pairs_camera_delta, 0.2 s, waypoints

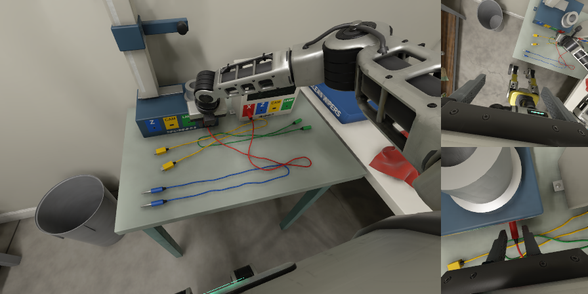R -48 -85 653, -8 29 95, 97 -18 14, 30. L -277 -189 32, 0 62 79, 95 -24 19, 110. Base. Head -18 52. Camera 515, 0 -62 -79

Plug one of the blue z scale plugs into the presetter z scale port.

R: position x=+1 y=-3 z=-13 rotation rx=+0.0 ry=-0.3 rz=-0.4 | L: position x=+0 y=+0 z=+0 | base forward=+0 left=+0 turn_left=+0.0 | head pan=+0.2 tilt=-0.1
